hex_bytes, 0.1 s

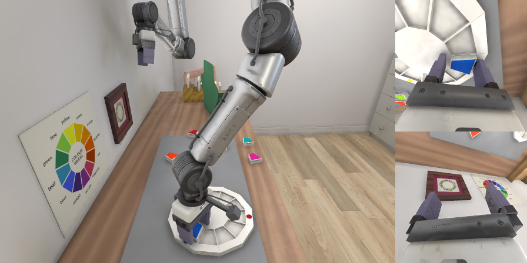R -206 146 900, -8 96 -28, 43 -22 -88, 94. L -26 475 403, 0 100 0, -61 0 -80, 58. Base. Camera 514, -2 45 89, 100 4 0

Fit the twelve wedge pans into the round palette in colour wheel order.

8008008008008008000008027FA7EA80080080060D800800800
